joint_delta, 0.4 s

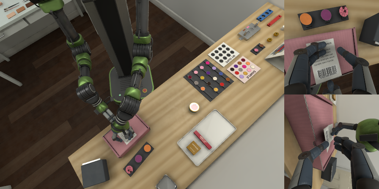R joints -10 0 106 13 -79 -25, 605 -47 114, 76 55 -34, 27 20 94, 13, tips 0 -16 146, 12 14 147, -12 15 146. L joints -18 24 80 32 -60 114, 695 -13 99, 41 -4 -91, 30 -94 17, 28, tips 0 23 145, 12 -22 146, -12 -22 146. Torso joints 609. Base. Camera 821 146 941, -40 -3 -92, 15 98 -10

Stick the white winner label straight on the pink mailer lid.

R504483535477435513499t500500500i500500500m500500500 L502498510500491502507t500500500i500500500m500485504 B500500500
